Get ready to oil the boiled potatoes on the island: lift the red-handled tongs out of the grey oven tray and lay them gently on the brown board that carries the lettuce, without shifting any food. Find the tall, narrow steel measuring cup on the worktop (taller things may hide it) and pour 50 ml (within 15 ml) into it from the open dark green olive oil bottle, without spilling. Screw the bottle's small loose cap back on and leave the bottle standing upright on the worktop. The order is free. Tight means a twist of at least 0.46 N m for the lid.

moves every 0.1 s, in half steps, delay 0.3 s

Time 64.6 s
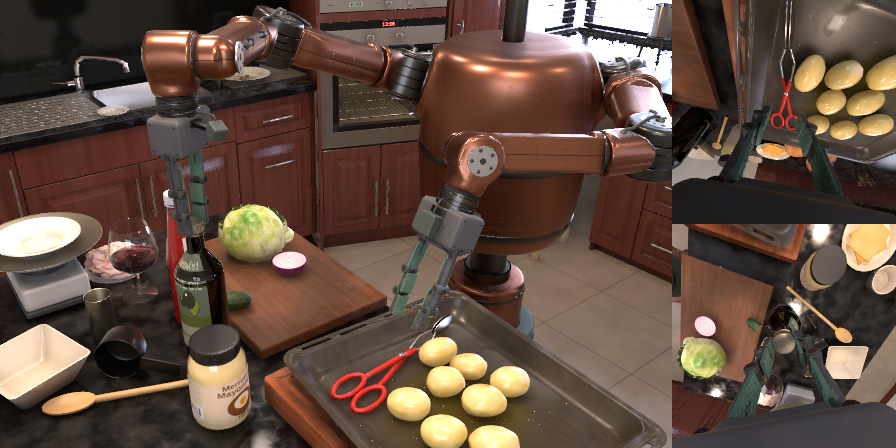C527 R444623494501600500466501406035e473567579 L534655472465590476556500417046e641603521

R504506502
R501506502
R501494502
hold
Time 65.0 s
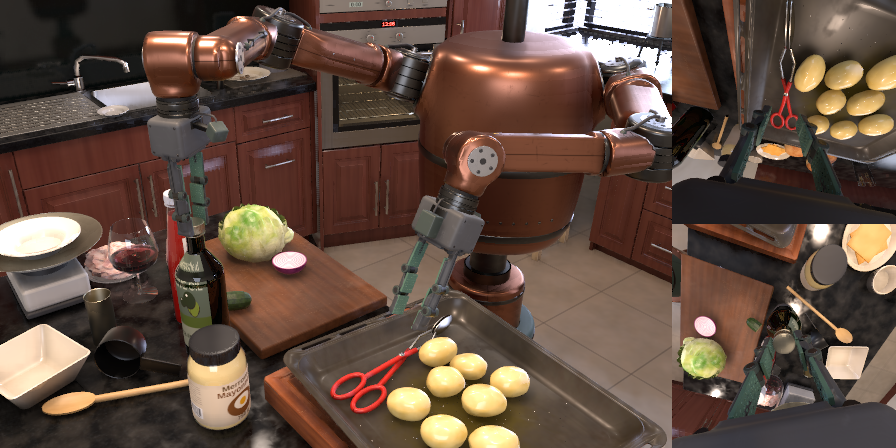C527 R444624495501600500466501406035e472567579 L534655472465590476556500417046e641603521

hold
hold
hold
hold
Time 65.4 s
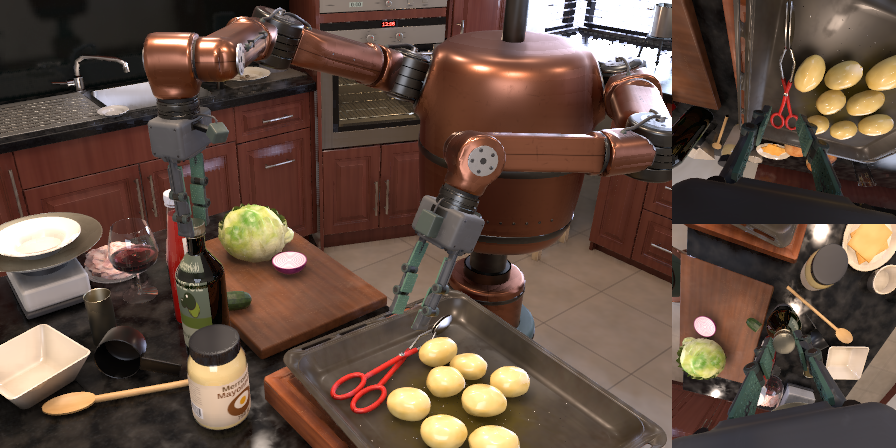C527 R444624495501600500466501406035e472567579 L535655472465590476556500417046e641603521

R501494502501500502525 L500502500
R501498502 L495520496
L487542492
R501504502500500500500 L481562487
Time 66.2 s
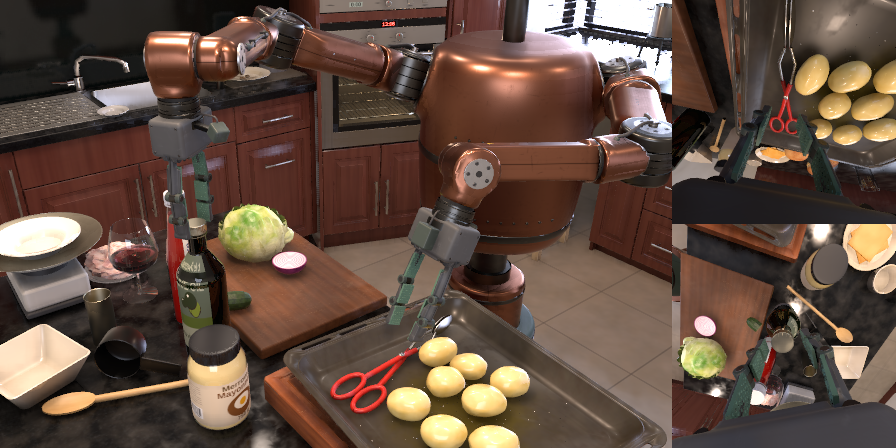C527 R444624495500600501466501406060e472567579 L533661471465590476556500417046e639606522

R508414531 L482544489498500501500
R513424565 L487530492
R516444597e451466607 L492516496
R518466620e440474635
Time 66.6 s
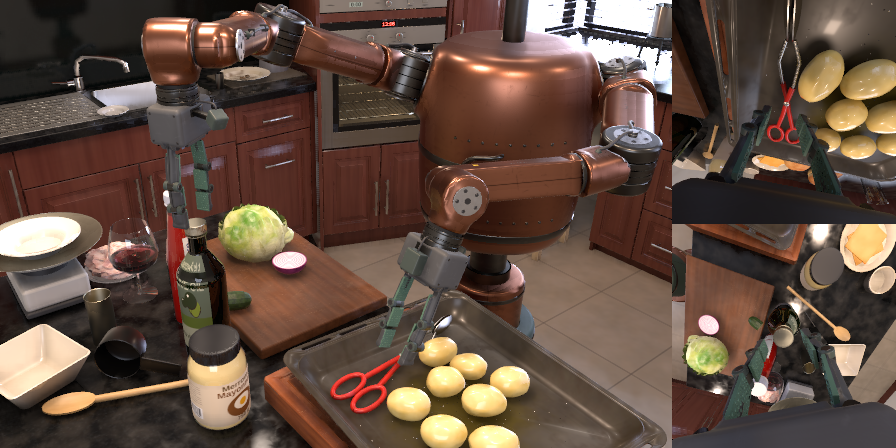C527 R444617495500600500466501406060e473565579 L529670468466591477557500418046e633610524

R521478631
R523486624
R521490611
R517492589
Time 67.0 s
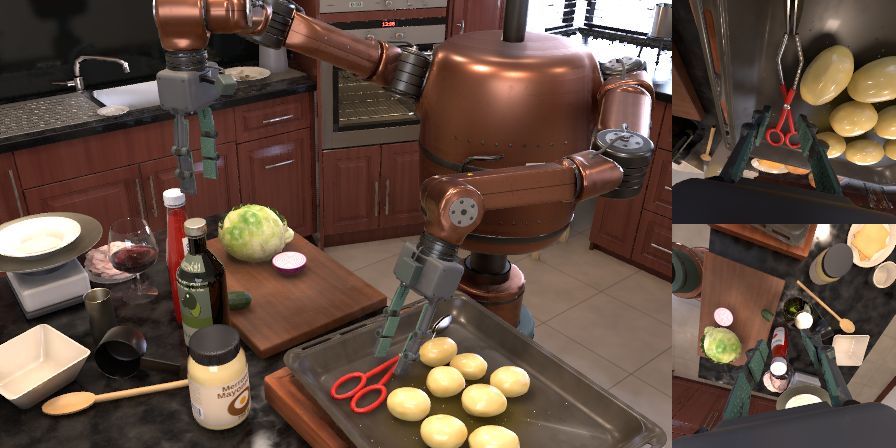C527 R446608509500600500466500406060e467560592 L527673468465591476556500417046e630613525

R512494568
R508494541
hold
hold
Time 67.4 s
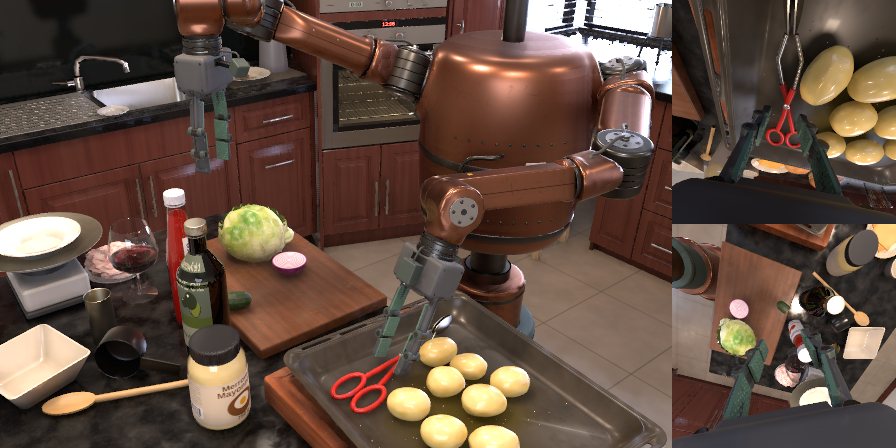C527 R449607525500600500466500406060e460560611 L528673468465591476557500418046e630613525

hold
R501500502
hold
hold
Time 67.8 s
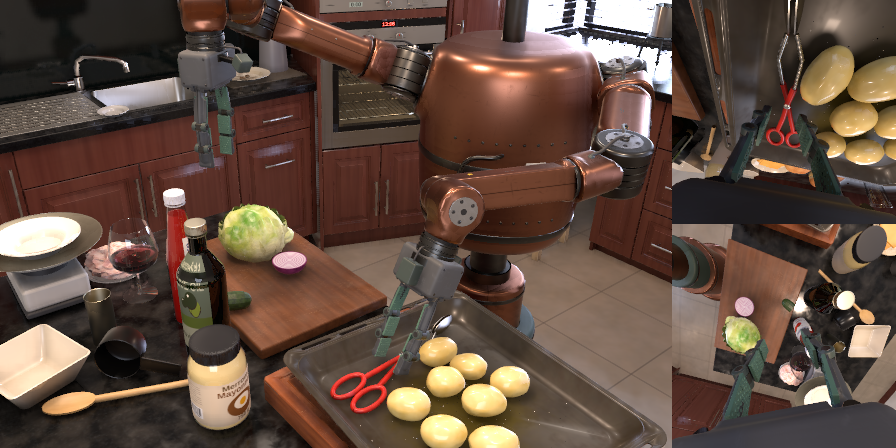C527 R449606529500600500466500406060e459561616 L527673468465591476557500418046e630613525

L501504502
L500508500
L501514502
L500514500
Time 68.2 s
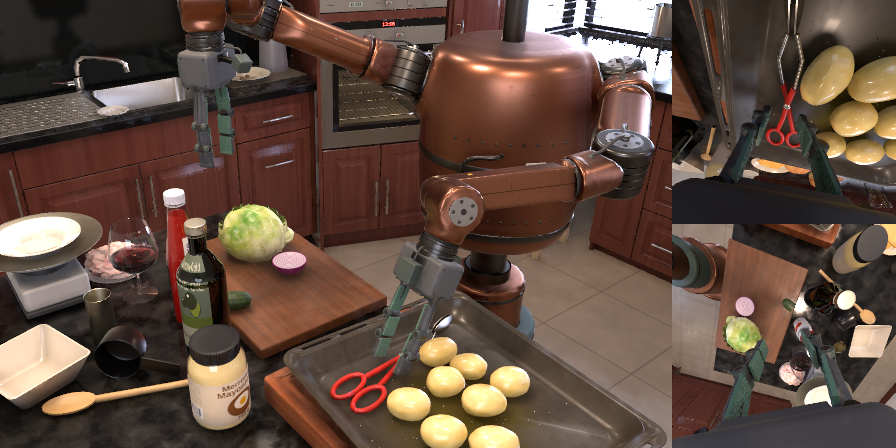C527 R449606529500600500466501406060e459561616 L527673468465591476557500417046e630613525

L502516499
L502514499
L500500500
hold
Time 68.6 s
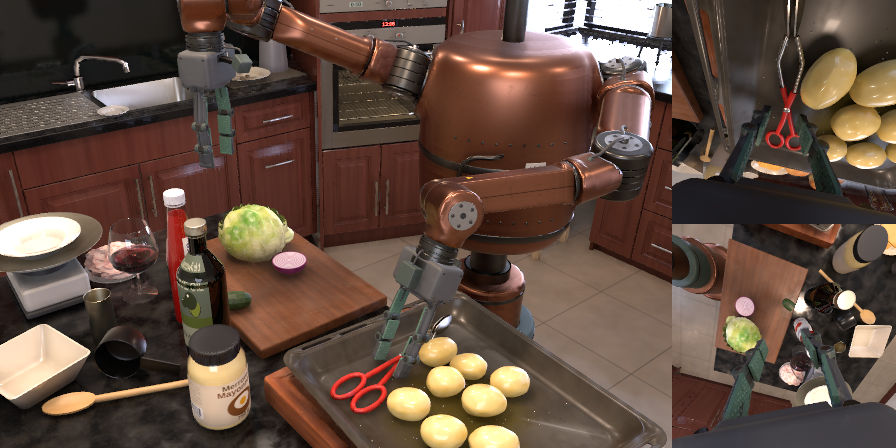C527 R449606529500600500466501406060e459561616 L527675468465591476557500418046e630614526

hold
hold
hold
hold
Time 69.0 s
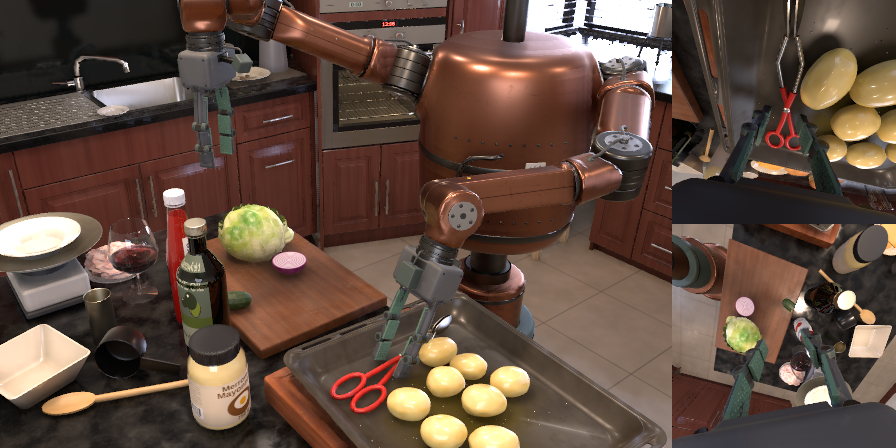C527 R449606529500600500466501406060e459561616 L527675468465591476557500418046e630614526

L502498499
L502496499500500500460
L502496499500500500460
L502496499500500500460
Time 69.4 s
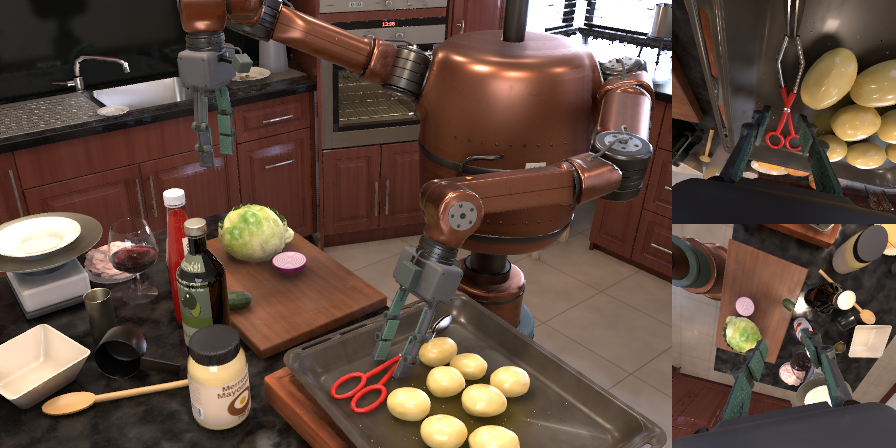C527 R449606529500600500466501406060e459561616 L527675468465591476557500418046e630614526

L501498502500500500460
L501498502
hold
hold
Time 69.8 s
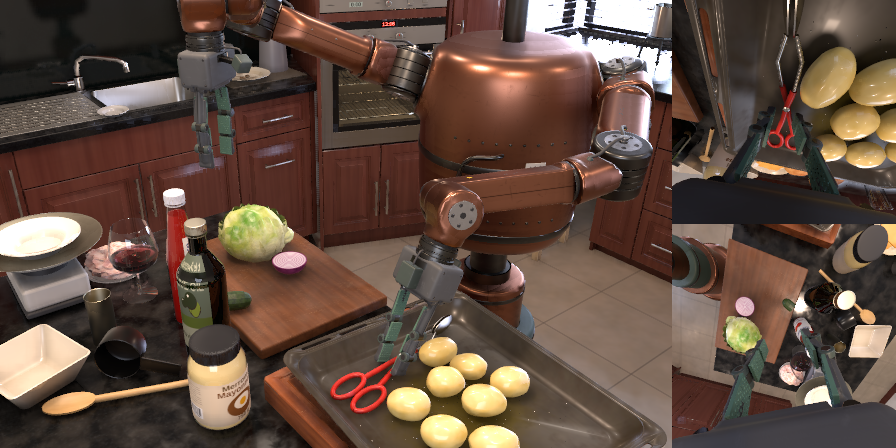C527 R449606529500600500466501406060e459561616 L527675468465591476557500418027e630614526

hold
hold
hold
L500504500
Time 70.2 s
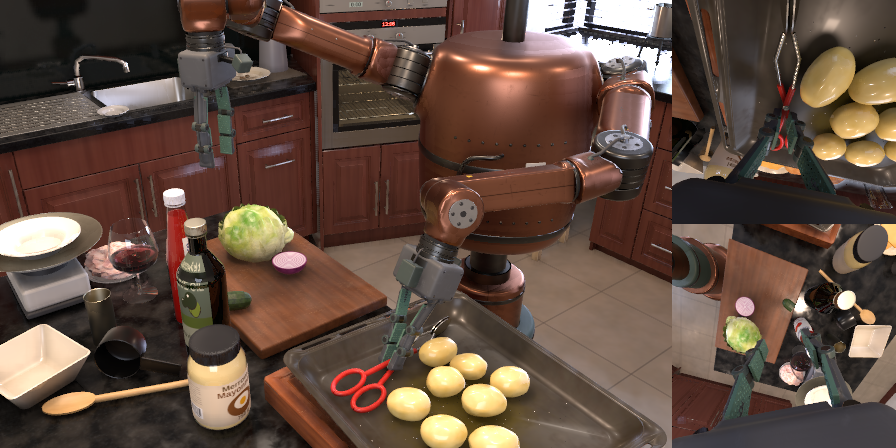C527 R450606529500600500466501406060e459561616 L528674468465591476557500418011e630613526

L500496500503500500500
L500482500
L501460502
L501434502
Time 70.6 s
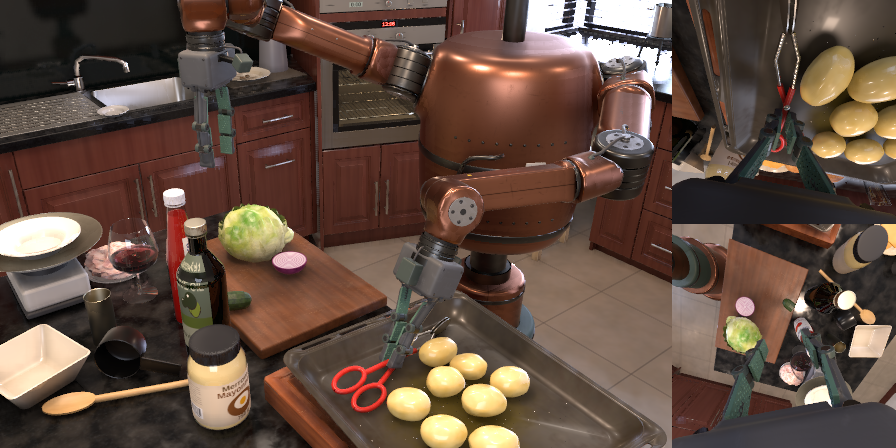C527 R450606529500600500466500406060e459561616 L528674468465590475556499417009e630613525

L503412500
L501404502
L502414499
L500432500
